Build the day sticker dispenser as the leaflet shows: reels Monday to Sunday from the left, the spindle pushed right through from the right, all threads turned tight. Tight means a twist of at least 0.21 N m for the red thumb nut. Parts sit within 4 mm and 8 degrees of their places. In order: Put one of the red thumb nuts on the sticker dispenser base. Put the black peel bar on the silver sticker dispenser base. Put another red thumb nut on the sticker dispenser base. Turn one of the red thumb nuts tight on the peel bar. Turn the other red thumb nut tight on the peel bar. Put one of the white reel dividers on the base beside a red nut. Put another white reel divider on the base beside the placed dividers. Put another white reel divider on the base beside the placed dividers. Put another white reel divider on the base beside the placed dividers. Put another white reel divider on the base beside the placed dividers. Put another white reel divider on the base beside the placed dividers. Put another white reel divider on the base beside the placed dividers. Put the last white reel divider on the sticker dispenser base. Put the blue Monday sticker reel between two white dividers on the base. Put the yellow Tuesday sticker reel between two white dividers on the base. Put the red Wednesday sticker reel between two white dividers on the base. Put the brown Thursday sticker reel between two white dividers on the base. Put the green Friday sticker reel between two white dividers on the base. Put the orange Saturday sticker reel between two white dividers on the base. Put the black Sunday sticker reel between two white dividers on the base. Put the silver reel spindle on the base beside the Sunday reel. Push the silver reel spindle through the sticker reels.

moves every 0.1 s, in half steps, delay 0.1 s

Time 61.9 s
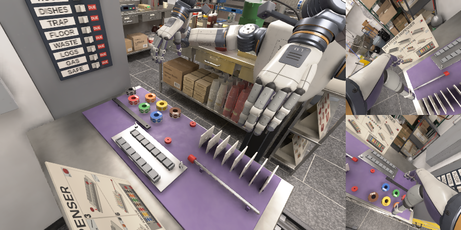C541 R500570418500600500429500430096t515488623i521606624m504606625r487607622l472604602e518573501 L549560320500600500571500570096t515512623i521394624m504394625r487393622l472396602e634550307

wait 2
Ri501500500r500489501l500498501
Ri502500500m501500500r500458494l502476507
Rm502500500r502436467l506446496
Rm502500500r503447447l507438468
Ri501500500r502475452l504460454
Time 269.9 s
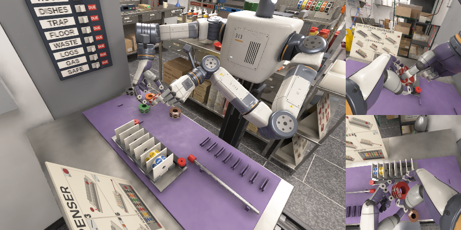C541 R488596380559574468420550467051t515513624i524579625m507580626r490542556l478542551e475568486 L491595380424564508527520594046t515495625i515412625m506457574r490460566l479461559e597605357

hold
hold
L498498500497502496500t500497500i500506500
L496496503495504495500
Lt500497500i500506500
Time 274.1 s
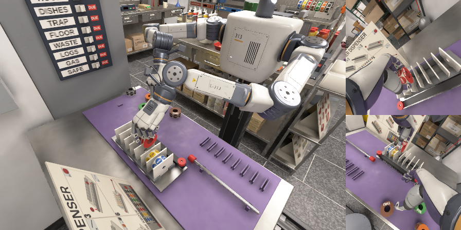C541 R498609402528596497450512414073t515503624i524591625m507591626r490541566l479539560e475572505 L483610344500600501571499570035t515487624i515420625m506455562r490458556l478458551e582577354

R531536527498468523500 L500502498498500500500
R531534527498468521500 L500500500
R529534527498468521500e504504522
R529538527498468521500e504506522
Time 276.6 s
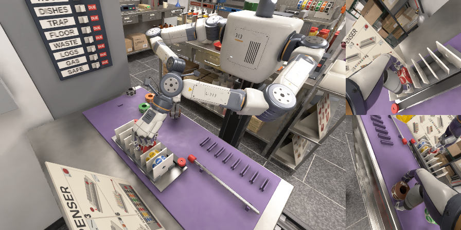C541 R509637413500600500490500400073t515503624i524591625m507591626r490541566l479539560e478582513 L482622345502600499572499569034t515486624i515420625m506455562r490457556l478458551e583583356

L502538498
L500522500
L498510500
hold
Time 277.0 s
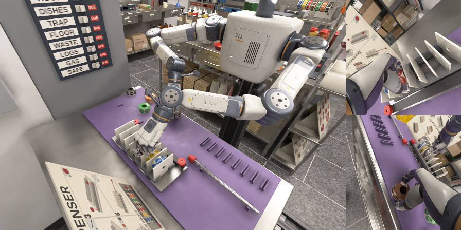C541 R509637413500600500490500400073t515503624i524591625m507591626r490541566l479539560e478581513 L483628345502600499572499569034t515486624i515420625m506455562r490457556l478458551e583585357

hold
hold
Rt500505500i500495500m500495500 Lt500493500i501507500
Lt501500500i500501500
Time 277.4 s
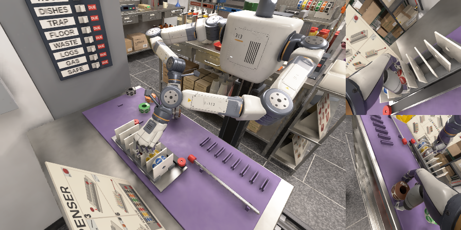C541 R509637413500600500490500400073t515503624i524591625m507591626r490541566l479539560e478581513 L483629345502600499572499569034t515486624i515420625m506455562r490457556l478458551e583585357

Ri500495500m500495500 Lt500502500i500498500
Rt500504500i500495500m500495500 Lt500504500i500496500
Rt500504500i500495500m500495500 Lt500508500i500492500m500501503r500501502l500501501
Rt500504500i500495500m500495500 Lm500501506r500503503l501503503
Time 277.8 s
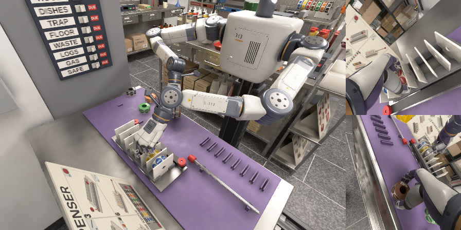C541 R509637413500600500490500400060t515509624i524584625m507584626r490541566l479539560e478581513 L483629345502600499572499569039t515490624i515417626m506455562r490457556l478458551e583585357

Rt500504500i500495500m500495500 Lt500504500i500496500m500500507r500502506l500502505
Rt500504500i500495500m500494500 Lm500500506r500501504l500501503
Rt500499500i500495500m500499500 Li500501500m500500505r500500503l500500502
Rt500503500i500499500m500498499 Lm500501504r500500502l500499503
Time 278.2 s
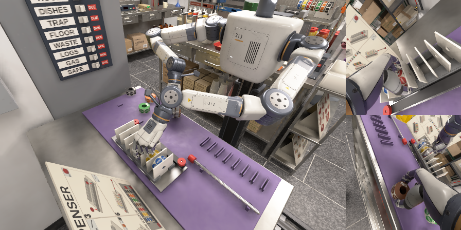C541 R509637413500600500490500400053t515511625i524579626m507579626r490541566l479539560e478581513 L483629345502600499572499569047t515495624i515411626m506456570r490460561l478461555e583585357

Rt500509500i500498500m500497499r500500498l500500498 Lm500501503r500500502
Rt501515498i499496499m500494498r500500497 Lr500500502
R500484498i499495499l501500497 L500484500m500500501r500500502l500500502
R498454498500502500500t501514498i499493499m500492498r500500497 L500454500r500500502
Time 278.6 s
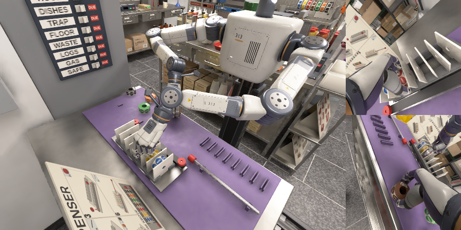C541 R509637413500600500490500400052t515512624i524579625m507580625r490541564l479539558e478581513 L483629345502600499572499569046t515495624i515412626m506457574r490460563l478460558e583585357

R490430492499510494500r500500497l501501498 L503428508501498506500r500500502
R481428483501522486500l500500498e492470487 L508418523505492515500l501501501
R471438475502530479500r500500497l500500498e491472483 L511432524507492517500
R468448471504532479500 L505464515504496511500
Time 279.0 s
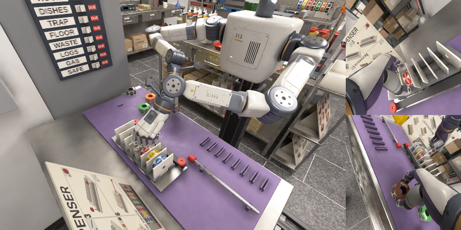C541 R507625411507600500481501402051t515513624i524578625m507579625r490541561l479540555e476576511 L483615347495600501570503572046t515495624i515412626m506456574r490460566l478461560e585582354

R466456472504532479500r500501497l500501498
R466458472502532479500
R465458474502534477500
R467458476502534479500r500501498l500501498
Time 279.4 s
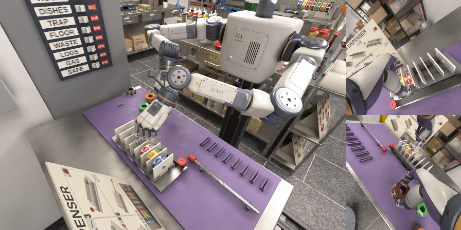C541 R501616405521598499460508409051t515513624i524578625m507579625r490541558l478541553e475573507 L483612348492600502569504572046t515495624i515412626m506456574r490460566l479461560e586582353

R469458475502534479500 L504494509503496506500
R467460474502532479500 L509484527508490519500e524510485
R467458474502532479500 L515476540509486529500
R469458475502532479500 L517474546510484533500
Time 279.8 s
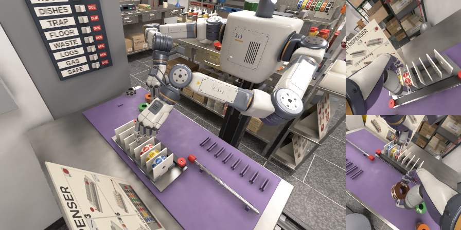C541 R495607400535593494442517420051t515513624i524578625m507579625r490542556l478542551e475571503 L484610352484599505565507575046t515495624i515412626m506456574r490460566l479461560e589584351

R469456475502534479500 L517476548512484534500
R467458476502534479500 L515478548512484534500
R467460476502534477500 L515478548512484534500
R469460475502532477500e499480472 L515478548512484532500
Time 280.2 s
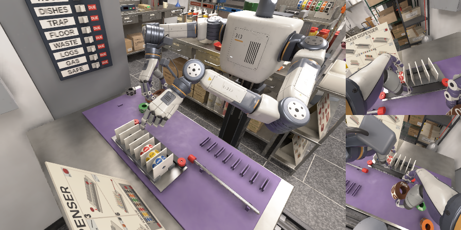C541 R489598395546587486428528436051t515513624i524578625m507579625r490542556l478542551e474568498 L487605361461592509554515583046t515495624i515412626m506456574r490460566l479461560e595591350

R469460475504532479500e499480472 L515478548512484532500
R469458475502532479500e499478474 L515476548510484533500
R471462475502532479500 L515478548510484535500
R473466474502532479500 L515478548512484534500
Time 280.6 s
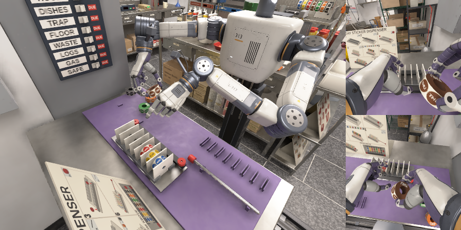C541 R483590389555580476421540454051t515513624i524578625m507579625r490542556l478542551e474564492 L489600371440579510540519590046t515495624i515412626m506456574r490460566l479461560e597599353

R491488473503526483500 L512482545512486530500
R517518470502518489500 L511484537509488525500
R533542472501508496500 L506490523505492515500e500514510
R538548477
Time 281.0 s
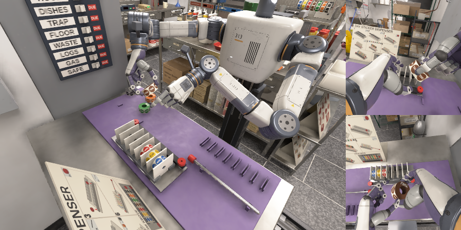C541 R483590383559575468419549467051t515513624i524578625m507579625r490542556l478542551e475565487 L491596379425565508527520594046t515495624i515412626m506456574r490460566l479461560e597605357

R530538484 L500500502500500502500
L500500500
R504504497
hold
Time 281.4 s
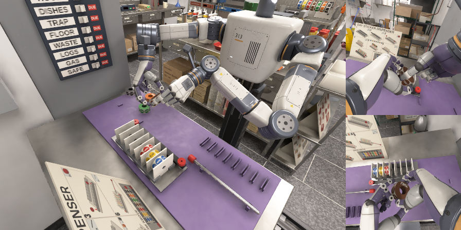C541 R488596381559575468419549468051t515513624i524578625m507579625r490542556l478542551e475568486 L491595380423564508527520594046t515495624i515412626m506456574r490460566l479461560e597605357

hold
L500500502502500500500t500495500i500503500
hold
Li500503500
Rt499514499m499493499r500501499 Lt500496500i500504500
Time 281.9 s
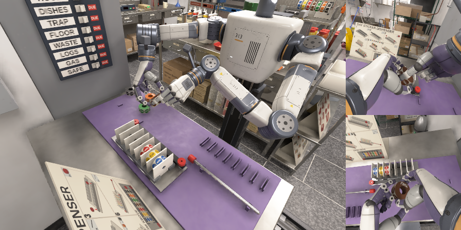C541 R488596380559575468419549467051t515513624i524578625m507579625r490542556l478542551e475568485 L491595380423564509527519595040t515491624i515415626m506456574r490460566l479461560e597605357

Lt500496500
Li500504500
Lt500497500i500504500
Lt500502500i500504500
Lt500498500i500503500l500500499
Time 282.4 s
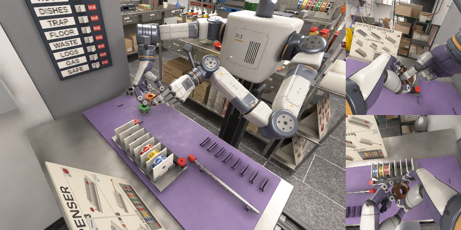C541 R488596380559575468419549467051t514513624i524578625m506580625r490543556l478542551e475568485 L491595380424564509527519595036t515488624i515418626m506456574r490460566l479461560e597605357

Lt501492499i501507499m500500498r500500498l500500498
Rt502514499 Lt501486499i501512499m500500497r500500497l501500497
Rt501507500i500497500m500496500 Lm500500497
Rt499500500i500499500m500500501 L502500500t501486498i501514498m500500497r500500497l501499497
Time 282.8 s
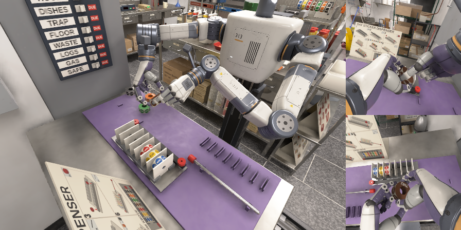C541 R488596380559575468419549467052t514512624i524578625m506580625r490543556l478542551e475568486 L491595380424564509527519595034t515487624i515420626m506456571r490460563l479461557e597605357

Rt500498500i500502500m500502500 Lm500500497r500500497
Rt500496500i500504500m500504500 Lm500500497l500500498
Rt500491500i500512500m500511499r500499502l500499501 L500500500t501486499m500500497r500500497l500500498
Rt501491500r500497503l500499504
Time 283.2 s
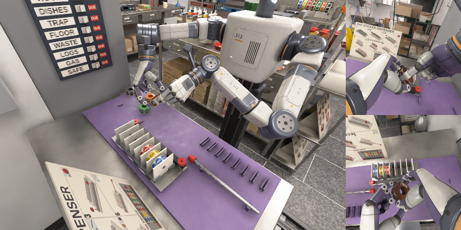C541 R488596380559574468419549467058t514509625i524581625m506582626r490543556l478542551e475568485 L491595380424564509527519595034t515487624i515420625m506456568r491460561l479460555e597605357

Rt501495500i500507500m500506500r500498506l500499503 Lm500500497r499499497l500499498
Rr500499504l501499505
R491488506t501501500r500500503l501499504 Lm500500497l500499498
R473466517r500500502l501499504
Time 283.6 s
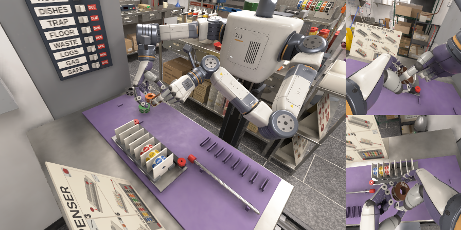C541 R488595381559574468419549467073t515503625i524590625m506590626r490540561l478540557e475567486 L491596380424564509527519595034t515487625i515420625m506456565r490459558l479459553e597605357

R459458530499494504500r500500502 L497500494499502496500m500499498r500499499
R457474540498482513500r500500502 L491502483496506487500
R467498541497472519500r500500502l500500501 L484506470492510477500r500499499l500499499
R478518537498468521500r500500502 L479508461490514469500
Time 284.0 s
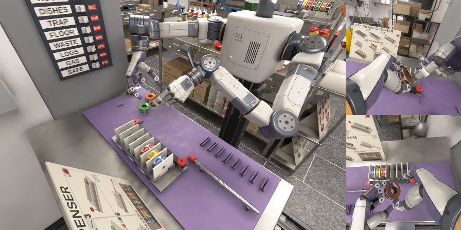C541 R480590388556578473420543458072t515503625i524590625m506590626r490540564l479539559e474565492 L490596377429570510532519593034t515487625i515420625m506455563r490459557l478459552e596602355

R488530533498466521500r500500502 L478510457490516467500
R490534532498466523500 L478508455490518465500r500498499e484448481
R492534534498466523500 L478510455488518466500e479446486
R492534534498468521500 L476508458488516466500e480448489
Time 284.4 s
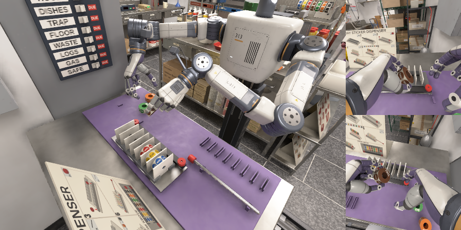C541 R477596395549586484426531440072t515503625i524590625m506590626r490540566l479539559e474568499 L486599369449585511546517587035t515487625i515420625m506455563r490457556l478458551e593592352

R492534534498468521500 L476510460488516466500
R492536534498468521500 L476510460488516466500
R492534534498468521500 L476510460488518466500
R492534532496468521500e505504538 L476510458490516467500
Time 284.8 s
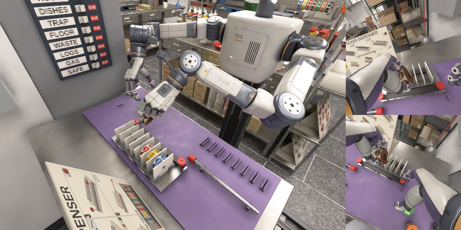C541 R475604402538592493438520424072t515503625i524590625m506590626r490540566l479539559e475571506 L482602360472596508560511580034t515487625i515420625m506455563r490457556l478458551e587583352

R494534532496468523500 L476512460490516467500
R494536534498468523500 L479518461488516468500
R492536534498468521500 L482524469489514474500
R492534534498466521500 L485532476492510481500
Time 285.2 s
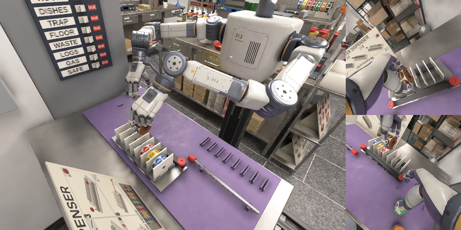C541 R473611409524597498454510412072t515503625i524590625m506590626r490540566l479539559e476572514 L478605352494600503569502572034t515487625i515420625m506455563r490457556l478458551e580576357

R494536536498466521500 L491532485496506489500
R494534536498468521500 L497520492
R492538536498468521500 L499508496498500498500
R494540534498468521500
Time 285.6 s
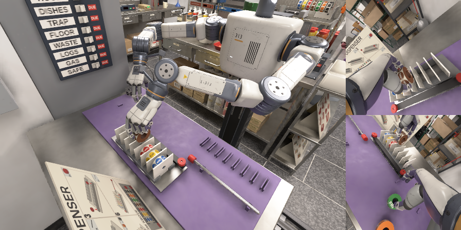C541 R471618416510599500475503403072t515503625i524590626m506590626r490540566l479539559e478573521 L477610350499600501571500570034t515487625i515420625m506455563r490457556l478458551e578576359

R495548527497474519500
R496552521498482513500
R498544513499488506500
hold
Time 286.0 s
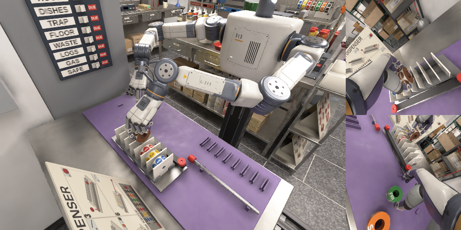C541 R470628420501600500489500401072t515503625i524590625m506590626r490540566l479539559e480575526 L477610350500600501571500570034t515487625i515420625m506455563r490457556l478458551e577576359

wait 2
R500500500
hold
R500510500 L500502500505502503500
R500528502498500502500 L498504500512502512500
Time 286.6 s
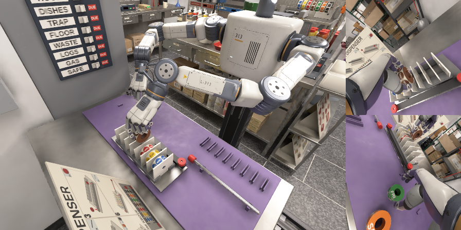C541 R470628420500600500490500401072t515503625i524590625m506590626r490540566l479539559e480575526 L477610350499600501571500570034t515487625i515420625m506455563r490457556l478458551e578576359

R500542502 L502508498520502519500
R500544502 L507508493525500524500
R500532500 L508508490520500519500
L507508493512500510500
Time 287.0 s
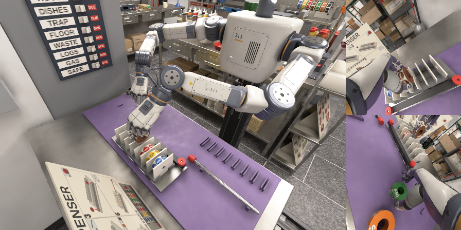C541 R470636421499600499490499401072t515503625i524590626m506590626r490540566l479539559e481578526 L478611350487598514572500570034t515487625i515420625m506455563r490457556l478458551e584582355

R500504500 L506506497
L505502495
R500500500 L504500497495500495500
L496502503485500486500
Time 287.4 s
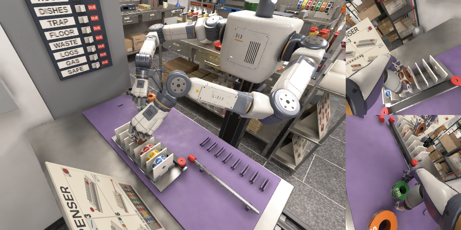C541 R470637421499600499490499401072t515503625i524590625m506590626r490540566l479539559e481578526 L479612349485597517572499569034t515487625i515420625m506455563r490457556l478458551e585583354

L490504510478500480500
L486506515473500476500e455466531
L490508512478500480500e462472527
L495510505e481488516
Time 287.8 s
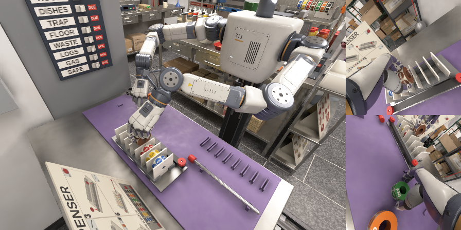C541 R470637421499600499490499401072t515503625i524590625m506590626r490540566l479539559e481578526 L477613350498600503572500569034t515487625i515420625m506455563r490457556l478458551e578578359

L500526500e495504505
L502546498e503522504
L500560500e503530506
Re498492498 L498558502
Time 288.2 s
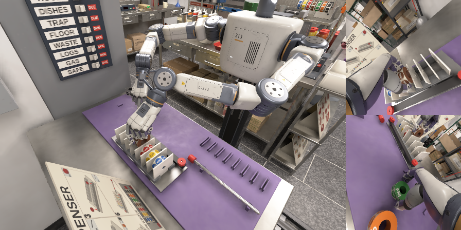C541 R470637420499600499490499401072t515503625i524590625m506590626r490540566l479539559e481578526 L477620350501600500572499570034t515487625i515420625m506455563r490457556l478458551e578581360

L498548502
L500530500
L502518500
hold
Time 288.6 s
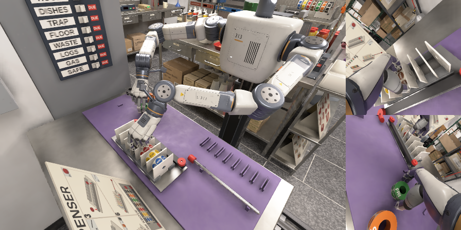C541 R470637421499600499490499401072t515503625i524590625m506590626r490540566l479539559e481577526 L477628351501600500572499570034t515487625i515420625m506455563r490457556l478458551e578584361

hold
hold
Rt500504500i500496500m500495500 Lt500493499i501507499
Lt501500500i500501500
Rt500504500i500496500 Lt500502500i500498500
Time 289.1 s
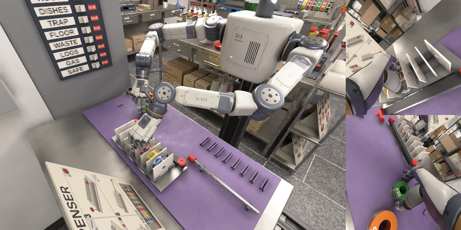C541 R470637421499600499490499401069t515505625i524588626m506588626r490540566l479539559e481577526 L477629350501600500572500570035t515487624i515420625m506455563r490457556l478458551e578584361

Rt500504500i500495500m501495500 Lt500504500i500496500
Rt500504500m501495500 Lt500508500i500492500m500501503r500501502l500501501
Rt500504500i500495500m500495500 Lt500507500m500500506r500504504l501503503
Rt500504500i500495500m500494500 Lt500504500i500496500m500500506r500501505l500501504
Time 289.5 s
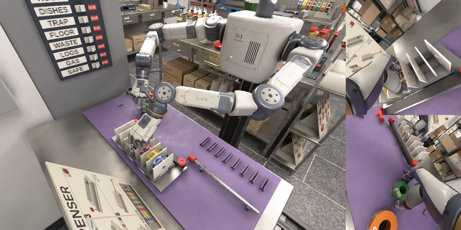C541 R470637421499600499490499401058t515509625i524583625m507582626r490540566l479539559e481577526 L477629350501600500572500570043t515493625i515414625m506456564r490457556l478459551e578584361

Rt500504500i500495500m500494500 Lm500500506r500501503l500501503
Rt500499500i500495500m500499500 Lm500501505r500500506l500499504
Ri500495500m500500499 Lt500499500m500501505l501501505
Rt500504500i500499500m500497499 Lr500501505
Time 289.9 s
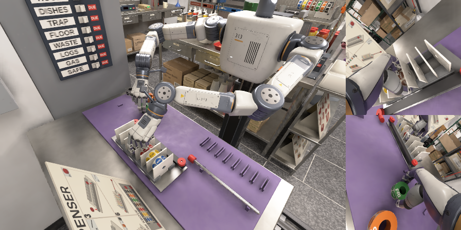C541 R470637421499600499490499401054t515510625i524578626m506579626r490540566l479539559e481577526 L477629350501600500572500570047t515495624i515412625m506456572r490459563l478460556e578584361

Rt500511499i500498499m500494498r500500498l500500498 Lr500500502
Rt501516498i499496499m500492498r500500497l501500497
Ri499495499
R500482498500500498500i499493500m500492499r500500497l501501497 L500484500
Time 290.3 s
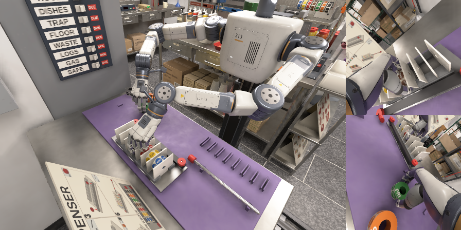C541 R470637421499600499490499401052t515511624i524578625m507578625r490540564l479539557e481577526 L477629350501600500572500570046t515495624i515412625m506457574r490460566l479461559e578584361

R501452496502502498500r500500497 L500454500
R502430487501510494500l500500498 L503428506501496506500
R506430477501522486500t500514499r500500497l500500498 L511416516504492513500
R510442468502530479500 L516434519505492515500
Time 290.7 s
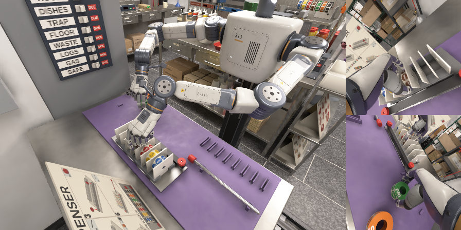C541 R470628419502600500485500401051t515511624i524577626m507578626r490540561l479540555e480575524 L477619351498600500571501571046t515495625i515412625m506457574r490460566l479461559e579581359

R509452462504534477500r500501497l500501498 L510464510504496509500
R507460462504534477500
R507460462504534477500
R510460464502534477500r499501499l500501498 L502496510503496508500
